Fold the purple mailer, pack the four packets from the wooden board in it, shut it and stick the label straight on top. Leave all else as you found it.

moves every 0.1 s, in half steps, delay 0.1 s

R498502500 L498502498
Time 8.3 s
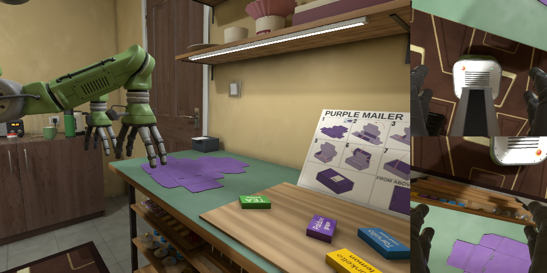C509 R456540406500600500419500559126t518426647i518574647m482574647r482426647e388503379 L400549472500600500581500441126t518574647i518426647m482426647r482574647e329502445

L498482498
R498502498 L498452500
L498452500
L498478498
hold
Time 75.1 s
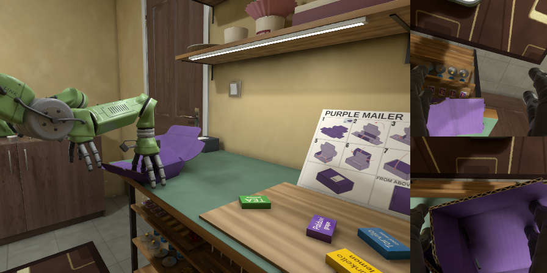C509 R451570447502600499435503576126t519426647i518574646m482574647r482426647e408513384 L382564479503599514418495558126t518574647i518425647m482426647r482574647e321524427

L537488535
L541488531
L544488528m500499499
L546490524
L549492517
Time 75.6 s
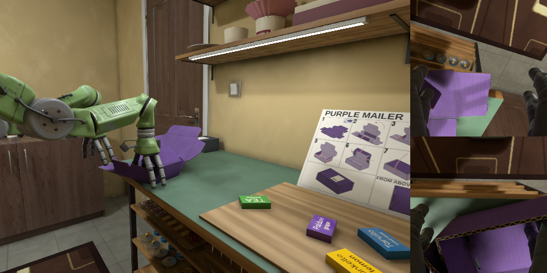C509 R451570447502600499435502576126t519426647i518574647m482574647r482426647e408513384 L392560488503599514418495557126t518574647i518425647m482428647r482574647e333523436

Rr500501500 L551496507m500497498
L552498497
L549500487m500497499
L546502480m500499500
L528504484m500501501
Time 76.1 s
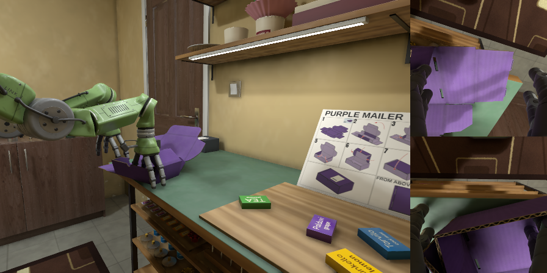C509 R451570448502600499434502575126t519426647i518574647m482574647r482427647e408513384 L406559488503599514418495557126t518574647i518429648m482425646r482574647e342521441

L504502497498500500500i500496498
L474496520489500508500
Rr500499500 L453490541482500513500
L438494559483500510500i500498499
L435502572491498505500i500501500
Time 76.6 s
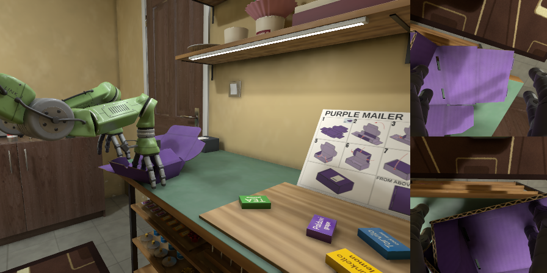C509 R451570447502600499434502576126t519426647i518574647m482574646r482426646e408513384 L401557492498600505418495557126t518574647i518425646m482426647r482574647e344518445

Ri500495502 L450506576498490502500
L472508575502480502500
Rr500501501 L497510567502472502500
L518510558502466500500
L526510553504462499500
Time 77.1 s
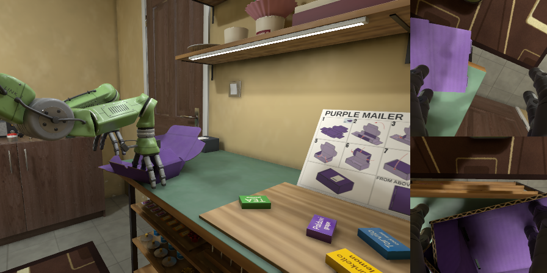C509 R451570447502600499435502576126t519426647i518574647m482574647r482425646e408513384 L393559512495600502410495543126t518574647i518426646m482426647r482574647e348516456

Rr500502500 L527510549504462499500
L527512537500464502500
Rr500502500 L530512526497464505500
L531514518497464506500
Rm500498501r500499500 L530514514495464509500
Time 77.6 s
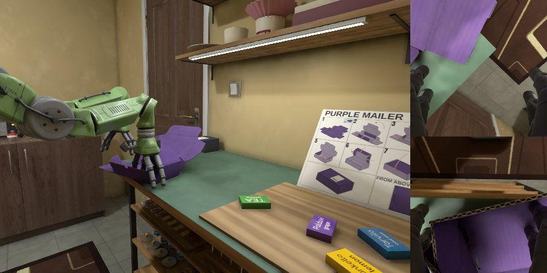C509 R451570448502600499434502575126t519426647i518574647m482574647r482427647e408513384 L401561522492600498401492509126t518574647i518426646m482426647r482574647e356509466

L535512507495464507500
L538510499495468507500
L537506479499482504500
L531500459500494500500
L507496449
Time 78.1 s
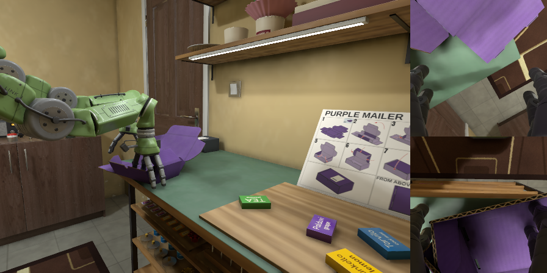C509 R451570448502600499434502575126t519426647i518574647m482574647r482426647e408513384 L410564520487599492402486484126t518574647i518426646m482426647r482574647e364504469

L483490450
L473490451
L477490449
L486490445i500501501
L496492444e486504470
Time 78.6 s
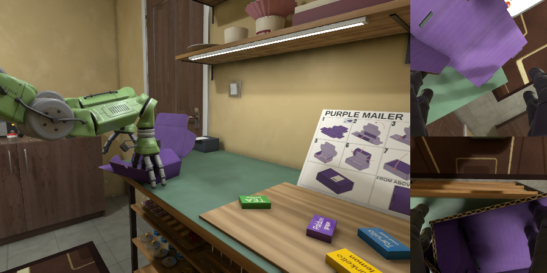C509 R451570448502600499435502576126t519426647i518574647m482574647r482426647e408513384 L406560507489599492402487483126t518574647i518426646m482426647r482574647e356507459

L508494444e494502475
L523498446
L534502455
L539504464
L528502480
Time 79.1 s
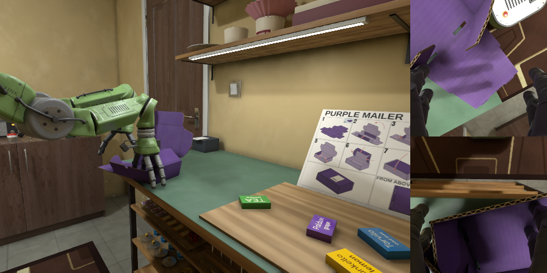C509 R451570448502600499435502576126t519426647i518574647m482574647r482426647e408513384 L411558493488599492402486484126t518574647i518427647m482426647r482574647e358508453

Ri500495501 Li500498500
Rm500498501
Li500498499
hold
hold
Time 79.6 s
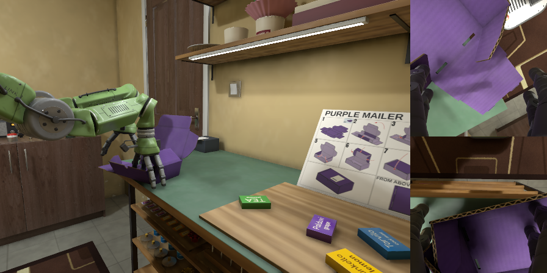C509 R451570448502600499435502576126t519426647i518574646m482574647r482426647e408513384 L413558491488599492402486484126t518574647i518427647m482426647r482574647e358507453

Ri500496502
L485504506507500495500i500497499
L456506518518500487500
L432502536518498487500
Ri500495503 L420496551511500492500
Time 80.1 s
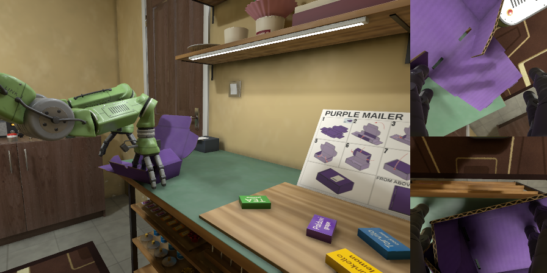C509 R451570447502600499434502575126t519426647i518574646m482574647r482426647e408513384 L407559494494600500402494483126t518574647i518425647m482426647r482574647e349513449

L420496551503504494500i500501500
L426504535496512488500
L431512516492520483500
L439516500489524479500e459518479
Ri500495501e499502504 L447518493489524477500e465518481
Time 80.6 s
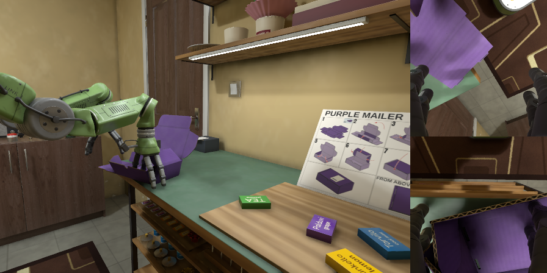C509 R451570447502600499434502576126t519426647i518574647m482574647r482426647e408513384 L387559504507600498400507493126t518574647i518426647m482426647r482574647e336517445

L451518493489526477500
L451518495489526477500
L449518493489524477500
L451520493489524477500
L453526494489524477500
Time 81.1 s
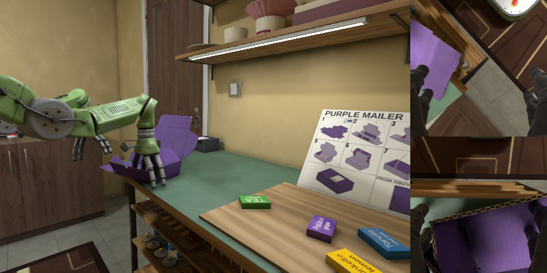C509 R451570448502600499435502576126t519426647i518574646m482574647r482426647e408513384 L374562501527595484406530515126t518574647i518426647m482426647r482574647e329520441

L461542495491522479500
L476562499493516481500
Ri500496502m500498500 L488576502493512481500
L492582503494510483500
L502574498496506486500
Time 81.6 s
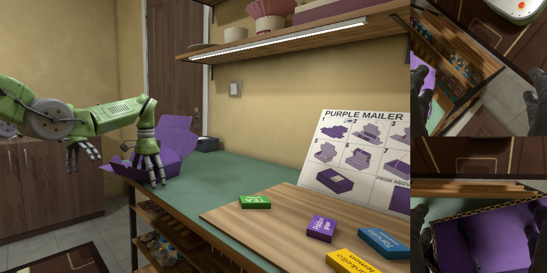C509 R451570448502600499435502576126t519426647i518574647m482574646r482426647e408513384 L367577501542586470418550527126t518574647i518426647m482426647r482574647e328524444

L513556490499504490500
Rm500498501 L524530483501504494500
L529500480
L526476484502502500500
L517460492504504499500
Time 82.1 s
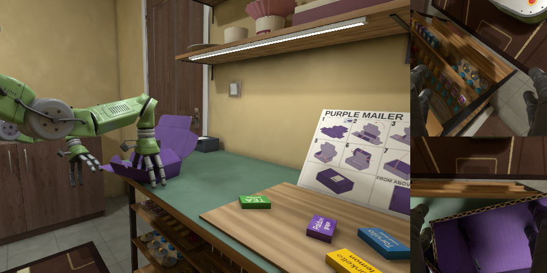C509 R451570448502600499434502576126t519426647i518574647m482574646r482426647e408513384 L372585497547582467423556530126t518574647i518426647m482426647r482574647e328525443

L514454496506506501500m500499500
L514452496508508503500
L518452496511510505500
L522454495511510509500m500498499
L525456492512510511500
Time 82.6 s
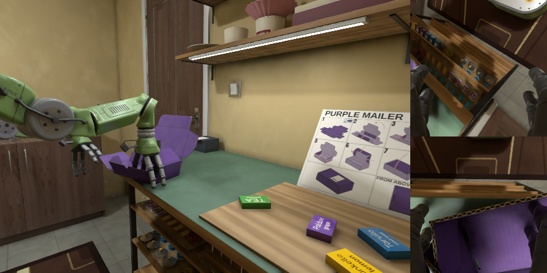C509 R451570448502600498435502576126t519426647i518574647m482574646r482426647e408513384 L376571497542586471423551539126t518574647i518426647m482427647r482574647e329523441

L529456492514512510500
Rm500498502 L531458492514512510500m500497498
Re496498503 L533460489514510512500e511492505
L534464485514508512500
Rm500498501 L536466481510504513500
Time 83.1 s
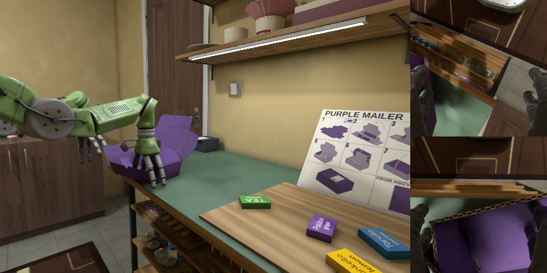C509 R451570448502600499435502576126t519426647i518574647m482574647r482426647e408513384 L383559494530593480423536553126t518574647i518426647m482426646r482574647e331521441

Ri500496501 L537470477508500515500m500497499
L541476474510500515500
Rm500498500 L543480474508500513500
L543482474508500511500e519474505
Re499494504 L548490469505500507500e518472501
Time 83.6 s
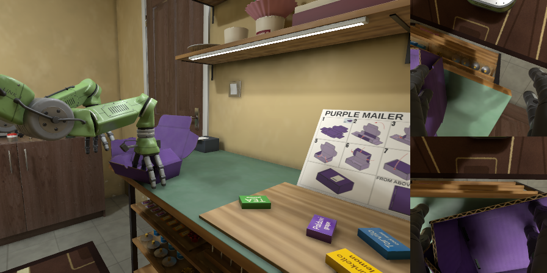C509 R451570448502600499435502576126t519426647i518574646m482574647r482426647e408513384 L394551488517598488419520556126t518574647i518426647m482426646r482574647e336516441

L554500464503502504500e518482501
Ri500496502 L544506468e514494500
L522504483e506498499
L492502503m500495499e496496503
L467500523m500494498
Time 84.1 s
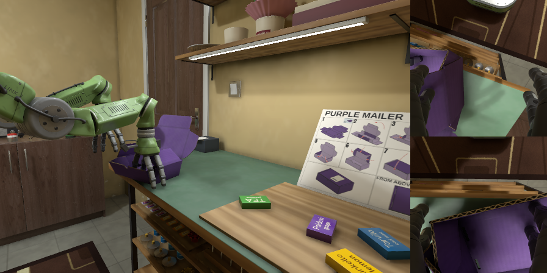C509 R451570448502600499435502576126t519426647i518574646m482574646r482426647e408513384 L403551482514599490419517556126t518574647i518426647m482429647r482574647e338514441

L448506533497500494500m500495498
L437518539492500487500m500497499
L431534542487500482500
L431550542485500478500
L448546533487500482500m500501500
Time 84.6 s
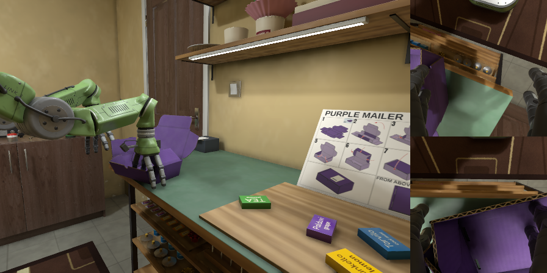C509 R451570447502600499435502576126t519426647i518574646m482574646r482426647e408513384 L388555492525595483422531555126t518574647i518426647m482423646r482574647e331517440

L476524515m500503501
L494508501
hold
Lm500501500
hold
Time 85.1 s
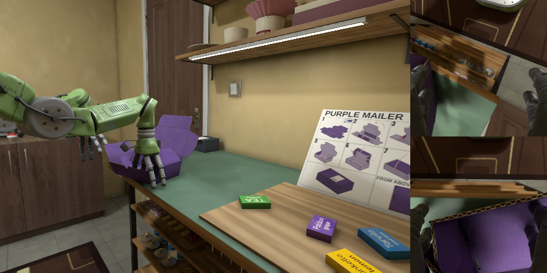C509 R451570447502600499435502576126t519426647i518574647m482574646r482426647e408513384 L383559495531593479424537553126t518574647i518426647m482426647r482574647e331518440

L496504503
L480516517
L466528529498498500500
Rm500497502 L470522528490488499500
L485508522482476500500
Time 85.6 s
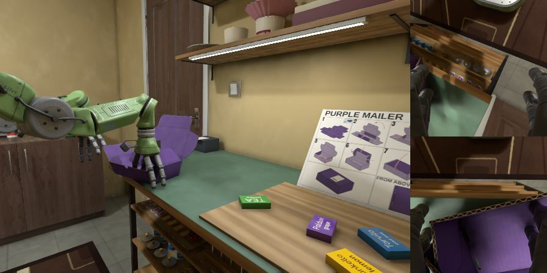C509 R451570448502600499435502576126t519426647i518574647m482574646r482426647e408513384 L378563499531592477423538551126t518574647i518426647m482426646r482574647e331518443

L500496514480472501500
Rm500497501 L511488507480470499500
L515486504478470499500
L515486504478470499500
L515486504478470499500
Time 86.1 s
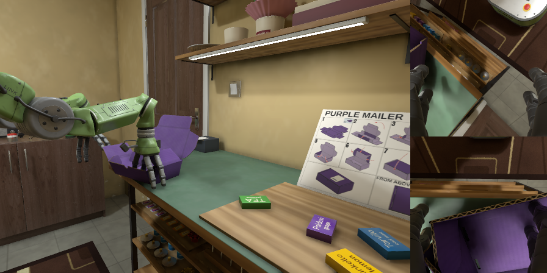C509 R451570448502600499435502576126t519426647i518574647m482574647r482426647e408513384 L379560502539587469413546520126t518574647i518426647m482426646r482574647e332514449

L512488502478470501500
L512488502478470501500
L514488502478470499500
L515490504478472499500
L517494504478472499500
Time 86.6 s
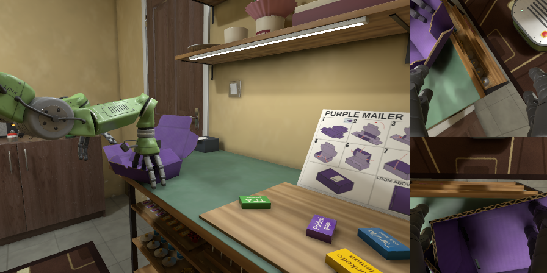C509 R451570448502600499435502576126t519426647i518574647m482574647r482426647e408513384 L384556503549579463413546484126t518574647i518426647m482426646r482574647e332510452

L521500503476472501500
L522506501474476504500
L522510501472476504500
L522512501472476504500
Ri500496502 L524512501472476502500e504500516
